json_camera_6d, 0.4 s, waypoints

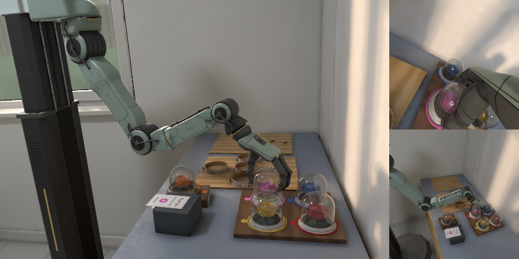R 231 164 1090, 7 96 27, 88 6 -47, 84, tips 19 5 149, 27 108 150, 5 109 150, -16 104 146. Base. Camera 550, -8 -96 -27
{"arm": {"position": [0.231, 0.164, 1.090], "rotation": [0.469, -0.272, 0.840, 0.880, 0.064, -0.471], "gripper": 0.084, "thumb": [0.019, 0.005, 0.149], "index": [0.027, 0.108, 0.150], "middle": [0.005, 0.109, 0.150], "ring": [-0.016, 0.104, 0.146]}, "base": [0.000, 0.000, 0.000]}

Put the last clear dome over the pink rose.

{"arm": {"position": [0.232, 0.174, 1.094], "rotation": [0.465, -0.274, 0.842, 0.882, 0.059, -0.468], "gripper": 0.069, "thumb": [0.019, 0.011, 0.149], "index": [0.027, 0.104, 0.150], "middle": [0.005, 0.107, 0.150], "ring": [-0.016, 0.104, 0.146]}, "base": [0.000, 0.000, 0.001]}
